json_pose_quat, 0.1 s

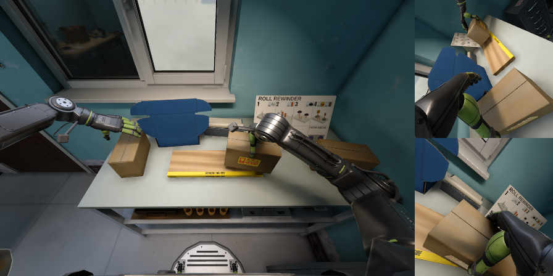R 495 -187 192, 4 -6 -100, 98 -18 5, 96, tips 16 -15 121, 21 109 122, 4 102 126, -13 102 122, -28 101 104. L 545 379 180, 27 -2 -96, -10 99 -5, 96, tips 15 23 117, 21 -117 118, 4 -117 119, -13 -118 115, -28 -115 95. Base. Head 0 46. Camera 105 1 631, 70 0 -72, 0 -100 0
{"right": {"position": [0.495, -0.187, 0.192], "rotation": [0.035, 0.767, 0.641, -0.006], "gripper": 0.096, "thumb": [0.016, -0.015, 0.121], "index": [0.021, 0.109, 0.122], "middle": [0.004, 0.102, 0.126], "ring": [-0.013, 0.102, 0.122], "little": [-0.028, 0.101, 0.104]}, "left": {"position": [0.545, 0.379, 0.180], "rotation": [0.137, -0.053, 0.989, -0.019], "gripper": 0.096, "thumb": [0.015, 0.023, 0.117], "index": [0.021, -0.117, 0.118], "middle": [0.004, -0.117, 0.119], "ring": [-0.013, -0.118, 0.115], "little": [-0.028, -0.115, 0.095]}, "base": [0.000, 0.000, 0.000], "head": [-0.001, 0.799]}

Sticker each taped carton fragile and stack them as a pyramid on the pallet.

{"right": {"position": [0.505, -0.153, 0.193], "rotation": [0.035, 0.720, 0.693, -0.004], "gripper": 0.091, "thumb": [0.012, -0.009, 0.122], "index": [0.021, 0.102, 0.125], "middle": [0.004, 0.093, 0.126], "ring": [-0.012, 0.097, 0.123], "little": [-0.028, 0.102, 0.103]}}
